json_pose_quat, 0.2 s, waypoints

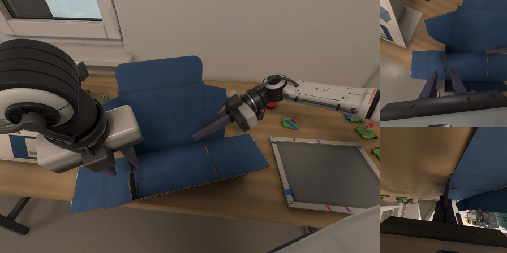R 476 -182 38, 6 88 -46, -99 12 10, 3. L 399 26 105, 28 -8 -96, 4 -99 9, 39. Base. Camera 145 -30 444, 65 -26 -71, -37 -93 0
{"right": {"position": [0.476, -0.182, 0.038], "rotation": [0.360, -0.548, 0.657, 0.373], "gripper": 0.003}, "left": {"position": [0.399, 0.026, 0.105], "rotation": [0.043, 0.989, 0.027, 0.141], "gripper": 0.039}, "base": [0.000, 0.000, 0.000]}

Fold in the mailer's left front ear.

{"right": {"position": [0.476, -0.182, 0.037], "rotation": [0.361, -0.548, 0.656, 0.373], "gripper": 0.000}, "left": {"position": [0.402, 0.025, 0.104], "rotation": [0.020, 0.981, -0.036, 0.189]}}
